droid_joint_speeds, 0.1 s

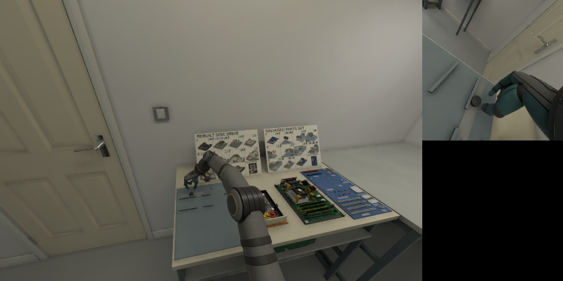R joints 4 51 15 56 26 64 -80, 602 145 53, 0 0 -100, 25 97 0, 11, tips 12 23 104, 13 56 105, 5 36 62. Torso joints 427. Base. Camera 30 142 629, 87 -16 -46, -18 -98 0

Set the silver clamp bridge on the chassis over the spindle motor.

[0.04, -0.04, 0.04, 0.33, 0.04, -0.26, -0.14, 0.77, 0.000, -0.029, 0.000, 0.000, 0.026, 0.000, 0.000, 0.000, 0.000, 0.000, 0.000, 0.000, 0.00]
